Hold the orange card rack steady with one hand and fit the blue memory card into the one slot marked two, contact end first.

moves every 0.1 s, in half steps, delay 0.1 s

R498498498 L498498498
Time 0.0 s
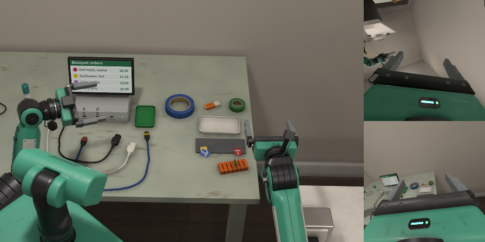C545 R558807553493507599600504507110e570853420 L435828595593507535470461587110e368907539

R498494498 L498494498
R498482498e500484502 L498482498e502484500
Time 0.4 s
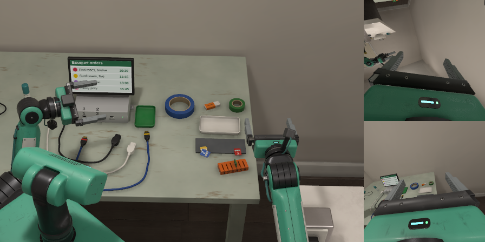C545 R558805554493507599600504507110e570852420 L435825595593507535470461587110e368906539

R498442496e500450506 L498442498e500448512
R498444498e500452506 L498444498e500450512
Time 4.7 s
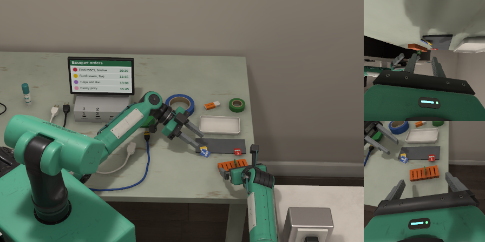C545 R547892585481560578597500524110e549850449 L515892613580550467541494591041e414865557

R498496498
R498494496 L498494496
hold
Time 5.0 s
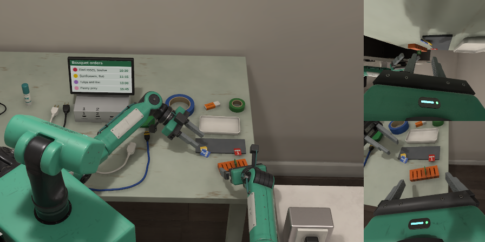C545 R546892585481560578597500524110e549850449 L515892613580550467541494591041e414865557

hold
hold
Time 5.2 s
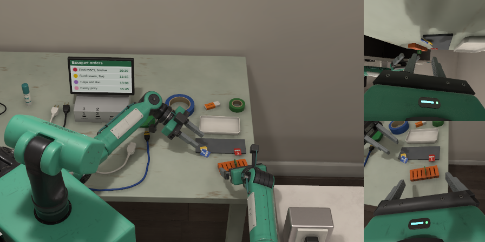C545 R547892584481560578597500524110e549850449 L515891613580550467541494591041e413865557

R496506504 L504508494500500502492
R494514510 L508518490500498502500
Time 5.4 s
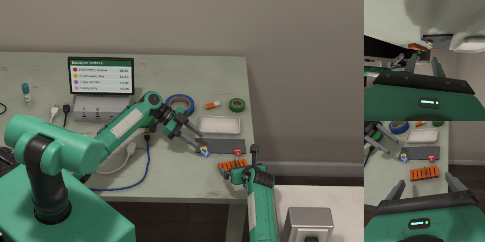C545 R547892584481560578597500524110e549850449 L515892613580550467541494591041e413865557

R492522516 L510524488
R492526518 L510526488500498500500
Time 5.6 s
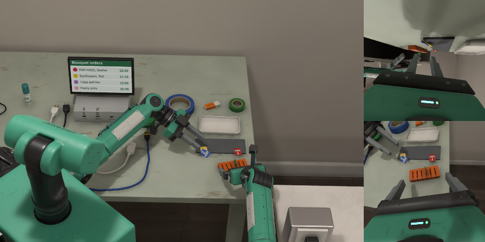C545 R546894586481560578597500524110e548851450 L516894611580550467541494591033e414865556

R490526518 L508520490
R492522516 L506516492
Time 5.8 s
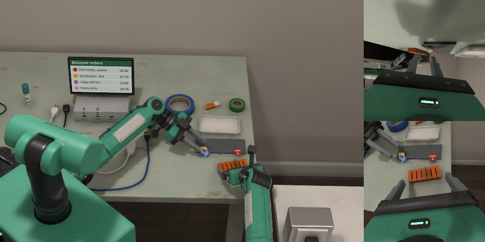C545 R545898588480560578597500524110e546851453 L517897610580550468540495591033e415866555

R494516514498502498500
R496512510
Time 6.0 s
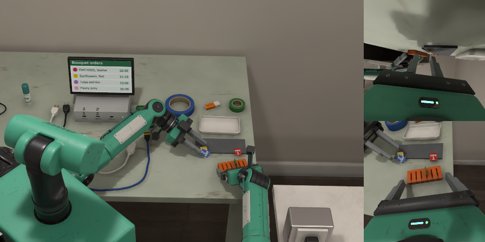C545 R544900590481560578597500524110e543852455 L518899610580550468540495591033e415866554

R496504504500500500500
hold
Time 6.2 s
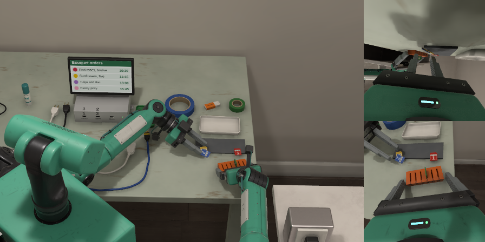C545 R544901591481561577597500524110e542852457 L518899610580550468540494591033e416866554

hold
R500496496500500500460
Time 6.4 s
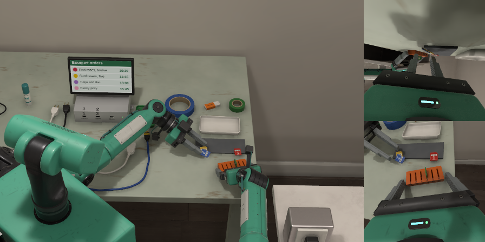C545 R544901591481560577597500524110e542852457 L518899610580550468540494591033e416866554

R500498498500500500460
R498498498500500500460
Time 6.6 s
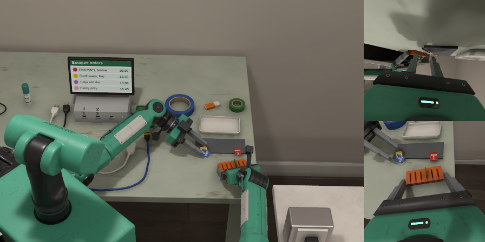C545 R544901591481560577597500524100e542852457 L518899610580550468540494591033e416866554

R498498498500500500490
R498498496500500500490
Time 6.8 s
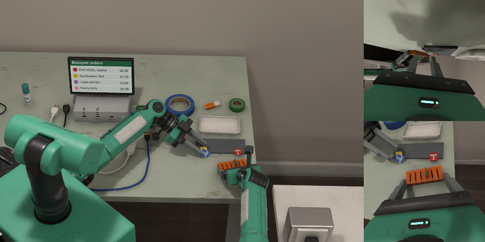C545 R544901591481560577597500524099e542852457 L518899610580550468540494591033e416866554

R500498496500500500490
hold
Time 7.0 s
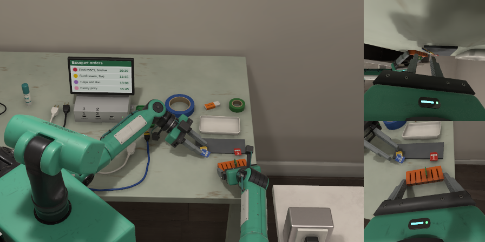C545 R544901591481560577597500524099e542852457 L518899610580550468540494591033e416866554

R500500498
hold
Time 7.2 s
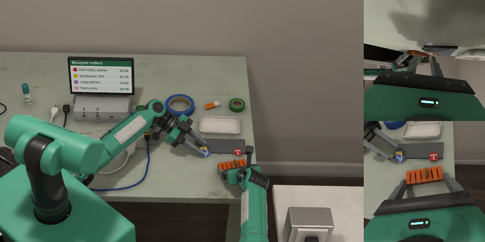C545 R544901591481560577597500524099e542852457 L518899610580550468540494591033e416866554

hold
hold
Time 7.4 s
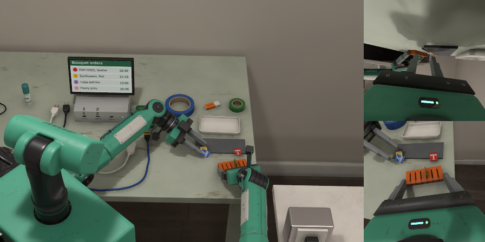C545 R544901591481560577597500524099e542852457 L518899610580550468540494591033e416866554

hold
L500500498
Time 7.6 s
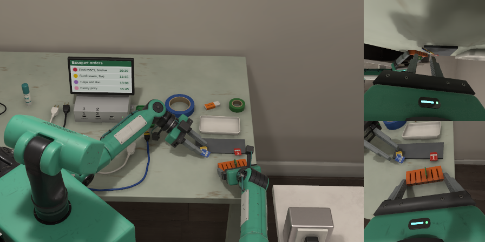C545 R544901591481560577597500524099e542852457 L518899610580550468540494591033e416866554

L500502500500498500500
L500504500
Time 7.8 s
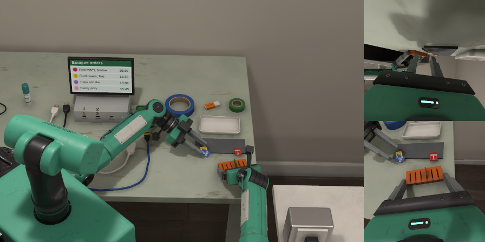C545 R544901591481560577597500524099e542852457 L518899610580550468540494591033e416866554

L500506498
L500506498
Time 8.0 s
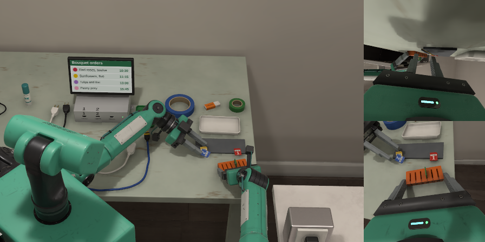C545 R544901591481560577597500524099e542852457 L518900610580550469539495592033e416866554

L500504498
L500504498
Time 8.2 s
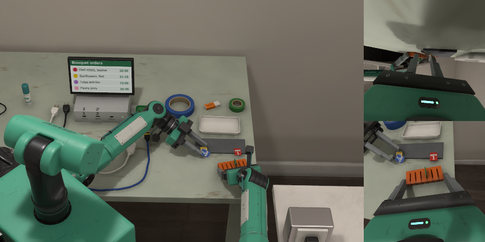C545 R544901591481560577597500524099e542852457 L518901610580550469539495592033e416866554

L500504498
L498504498
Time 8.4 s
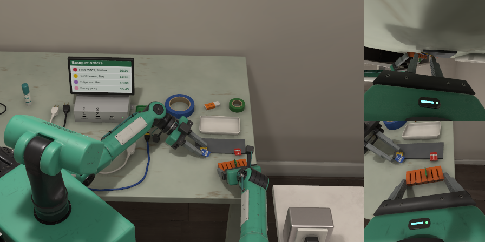C545 R544901591481560577597500524099e542852457 L518901610580550468539495592033e416866554

L498502498
L498502498
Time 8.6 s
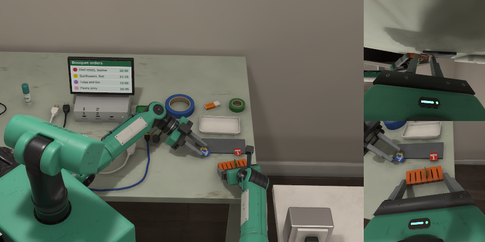C545 R544901591481560577597500524099e542852457 L518902610580550468539495592033e416866554

L500502498
L500504498
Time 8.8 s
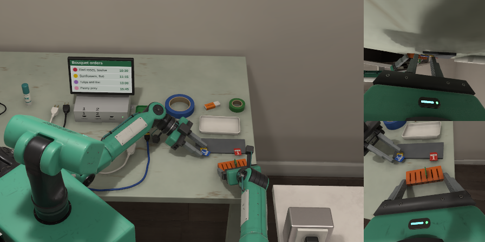C545 R544901591481560577597500524099e542852457 L518902610581550469539494592033e416866554

R498498498 L498498498
hold
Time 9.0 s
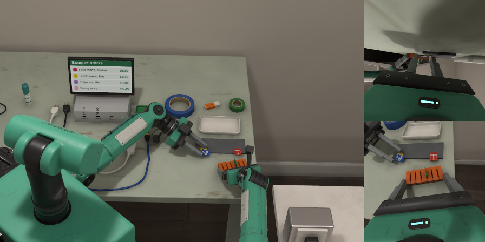C545 R544901591481560577597500524099e541852457 L518902611581550469539494592033e417866554

hold
hold
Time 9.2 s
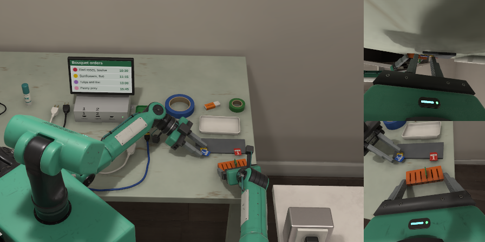C545 R544901591481560577597500524099e542852457 L518902611581550469539494592033e416866554

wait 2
L500496498
L500496498500500500467
hold
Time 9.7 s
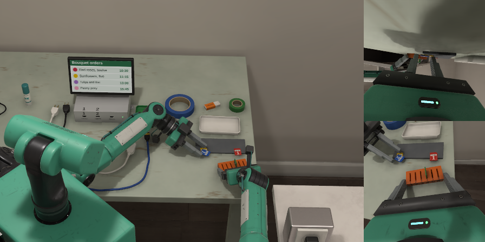C545 R544901591481560577597500524099e542852457 L518902611580550469539495592033e416866554

hold
hold
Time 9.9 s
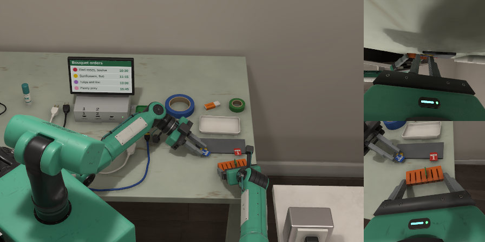C545 R544901591481560577597500524099e542852457 L518902611580550469539495592023e416866554

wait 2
L500478496504504500500
L502460494510510498500
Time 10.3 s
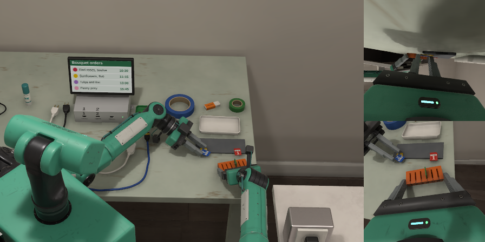C545 R544901591481560577597500524099e542852457 L518902610580550468540494592023e416866554

L502456494518516498500
L502466494522522497500
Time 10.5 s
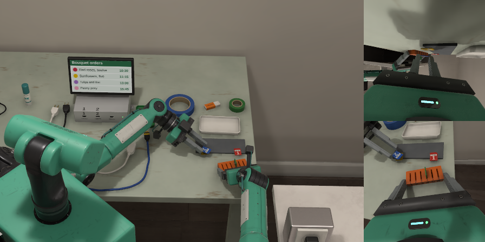C545 R544901591481560577597500524099e542852457 L518897610579551467544490589023e416865555

L504474492526526497500
L506478492526526497500
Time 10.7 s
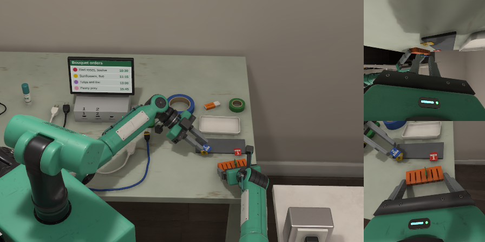C545 R544901591481560577597500524099e542852457 L519895610578553466549484586023e417864556

L504482492526526499500
L504482492528526499500
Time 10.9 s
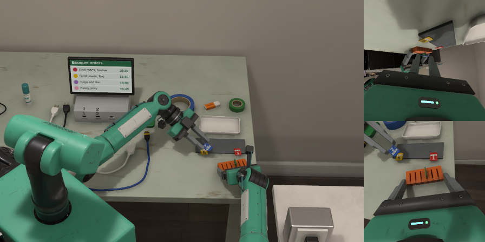C545 R544901591481560577597500524099e542852457 L520892609574556463558473577023e418862558

L506484490528526497500
L508486488528526497500
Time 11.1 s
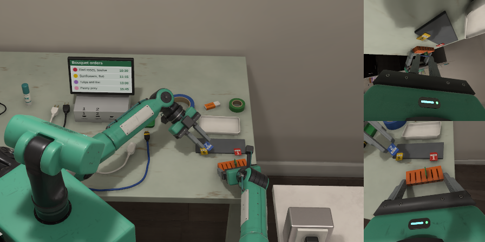C545 R544901591481560577597500524099e542852457 L520891608571560462565465567023e418860559

L508486488528524497500
L508488486528524497500
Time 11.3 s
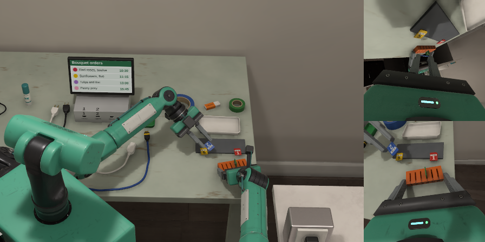C545 R544901591481560577597500524099e542852457 L521889607568562462570458557023e419858560

L508488486526526497500
L510488486526526497500
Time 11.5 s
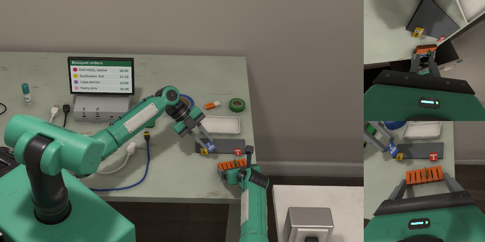C545 R544901591481560577597500524099e542852457 L522888606566565462574452546023e420858560

L510488488528526497500
L510490486528526499500
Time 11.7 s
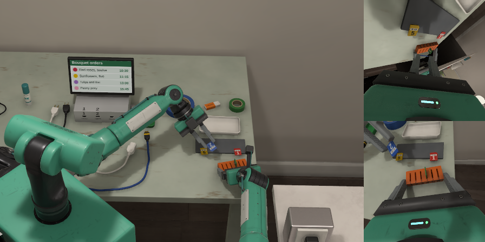C545 R544901591481560577597500524099e542852457 L523887605563568463578447534023e421856561

L508492486526526499500
L510492486528526497500
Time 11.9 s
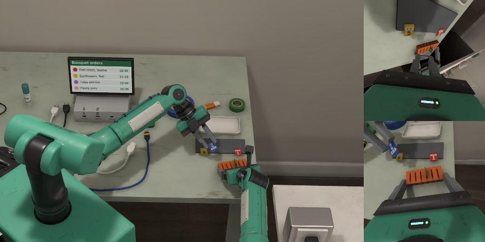C545 R544901591481560577597500524099e542852457 L525887604560572464580444521023e422855561

L510492486528524497500
L510494486526524497500
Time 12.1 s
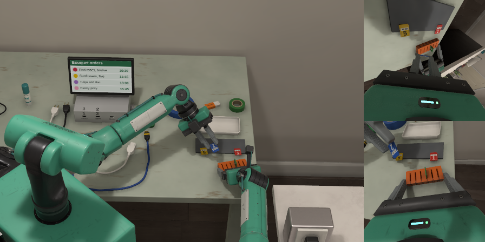C545 R544901591481560577597500524099e542852457 L526886603557574466580441507023e423855562

L508496486526526497500
L508496488528526497500
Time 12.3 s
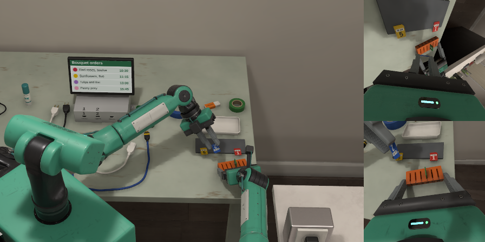C545 R544901591481560577597500524099e542852457 L527886601555577468580440494023e423854562

L508496488528526497500
L508498488528526497500
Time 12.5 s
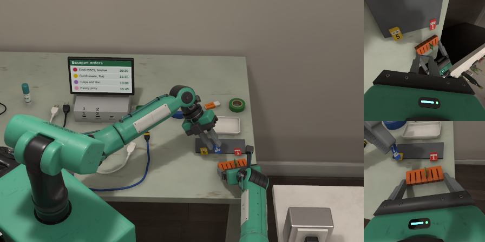C545 R544901591481560577597500524099e542852457 L528886600553579471578441480023e423854562

L508498486528526497500
L508498486526524497500
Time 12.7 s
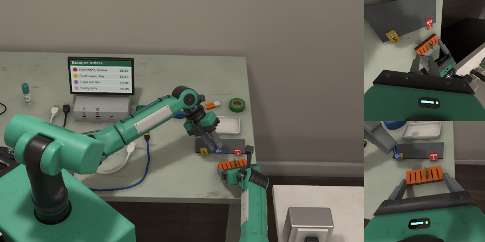C545 R544901591481560577597500524099e542852457 L529886599552582474575442467023e423853562

L508498488526524497500
L508500488528526497500
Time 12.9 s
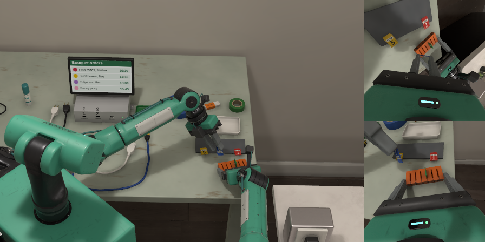C545 R544901591481560577597500524099e542852457 L530886598550583477570445455023e423854562

L508500488528526497500
L508500488528526497500
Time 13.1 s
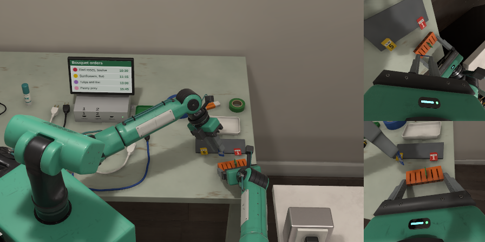C545 R544901591481560577597500524099e542852457 L531886597550585482565450443023e423854562

L508502488528526497500
L508502488528526497500
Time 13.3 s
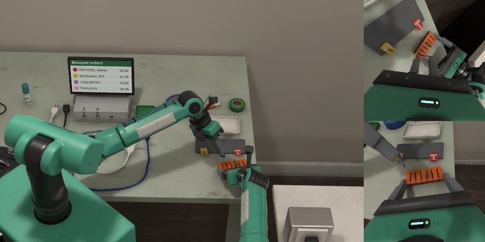C545 R544901591481560577597500524099e542852457 L532886596549586486558455432023e423854562

L508502488526524499500
L508502488528526497500
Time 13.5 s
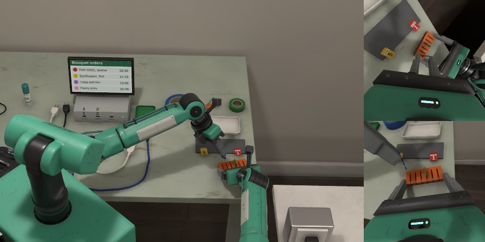C545 R544901591481560577597500524099e542852457 L533887595549587489553460425023e422854562

L508502488528526497500
L506504490528526497500
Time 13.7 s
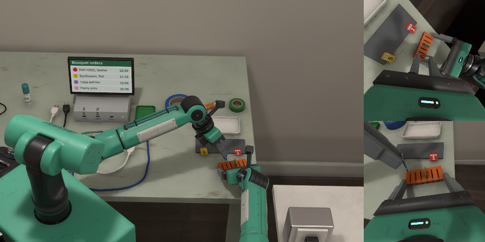C545 R544901591481560577597500524099e542852457 L534887594549587494543470415023e422854562

L506506492526524497500
L504510492526524497500
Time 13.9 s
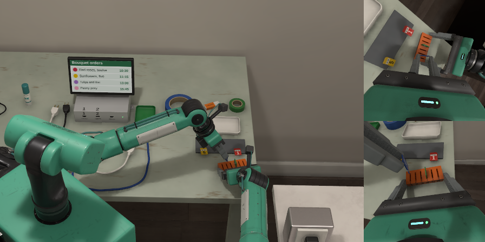C545 R544901591481560577597500524099e542852457 L535888593549587498534478409023e421854563

L502510492522522497500e494498506
L502512494520518498500
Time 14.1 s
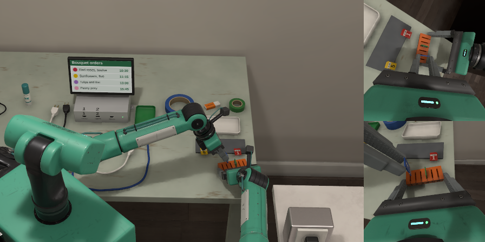C545 R544901591481560577597500524099e542852457 L535889592550586502526487404023e420855563

L502514496514512498500
L500516496508508498500
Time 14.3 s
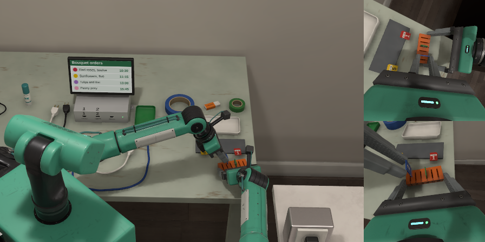C545 R544901591481560577597500524099e542852457 L536890592551586505520493402023e419855563

L498510496
L500502498
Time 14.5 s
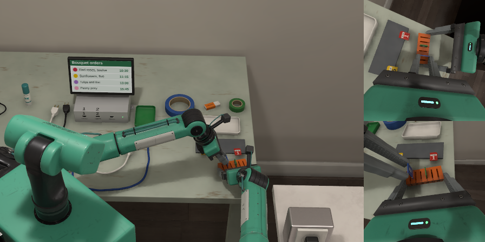C545 R544901591481560577597500524099e542852457 L536892592552586505518495402023e418856563

L500498498
hold
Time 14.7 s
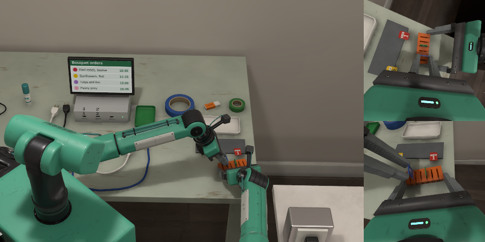C545 R544901591481560577597500524099e542852457 L536893592552585505518495402023e418856563

hold
L500504502502500504500
L502508504504500506500
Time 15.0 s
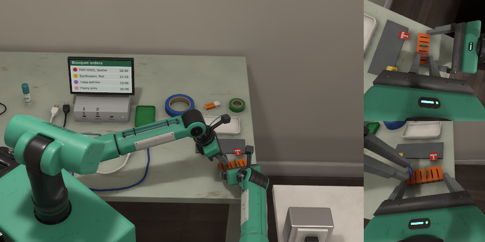C545 R544901591481560577597500524099e542852457 L536893592552585505518495402023e418856563

L504506502
L502504500502500502500
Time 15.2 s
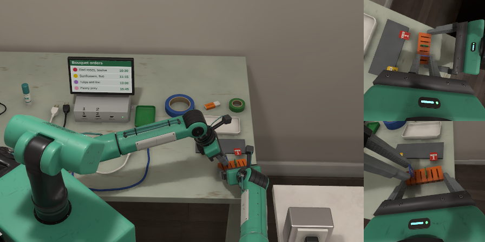C545 R544901591481560577597500524099e542852457 L536894593550587506518496402023e420855563

hold
hold
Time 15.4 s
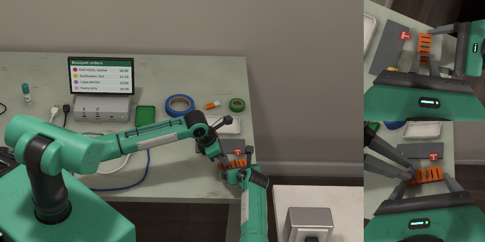C545 R544901591481560577597500524099e542852457 L536894593549587506518497402023e420855563

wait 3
L498500498498500500500
L496502498
